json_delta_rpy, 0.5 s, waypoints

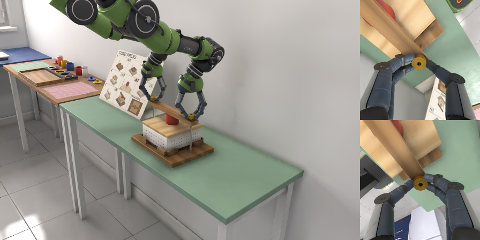R 630 -121 183, 3 -2 -100, 88 -47 4, 20, tips 0 -20 145, 12 16 146, -12 19 147. L 630 123 183, 3 -3 -100, -67 74 -4, 21, tips 0 19 145, 12 -19 146, -12 -18 146. Base. Camera -99 -971 631, 57 72 -39, 78 -62 1

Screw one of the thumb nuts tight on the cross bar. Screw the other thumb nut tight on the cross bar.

{"right": {"position": {"x": -1.2, "y": -1.2, "z": 1.0}, "rotation": {"roll": 0.0, "pitch": -0.5, "yaw": 5.0}, "grip": 0.04, "thumb": {"thumb_x": 0.0, "thumb_y": 2.0, "thumb_z": 0.0}, "index": {"index_x": 0.0, "index_y": -1.0, "index_z": 0.0}, "middle": {"middle_x": 0.0, "middle_y": -2.0, "middle_z": 0.0}}, "left": {"position": {"x": -1.6, "y": -0.4, "z": 1.9}, "rotation": {"roll": 0.1, "pitch": -0.5, "yaw": 5.2}, "grip": 0.05, "thumb": {"thumb_x": 0.0, "thumb_y": -2.0, "thumb_z": 0.0}, "index": {"index_x": 0.0, "index_y": 2.0, "index_z": 0.0}, "middle": {"middle_x": 0.0, "middle_y": 1.0, "middle_z": 0.0}}, "base": {"forward": -0.2, "left": -0.1, "turn_left": 0.0}}
